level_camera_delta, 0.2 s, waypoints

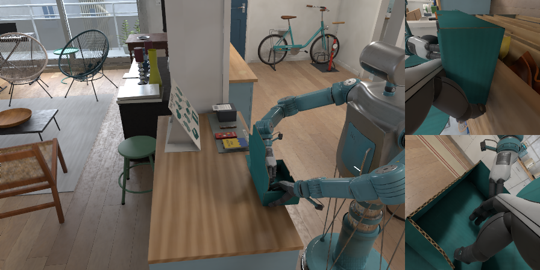R 281 853 1090, -6 100 2, 9 2 -100, 62, tips 15 9 125, 21 85 125, 4 85 125. L 258 851 924, -74 67 -8, 10 0 -99, 26, tips 15 -26 124, 21 -67 125, 4 -67 125. Base. Camera 1737, -1 50 86, 100 2 0

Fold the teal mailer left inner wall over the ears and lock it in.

R500516500500500500501t500500500i500500500m500499500 L500503499500500500499t500501500i500500500m500500500 B500499501
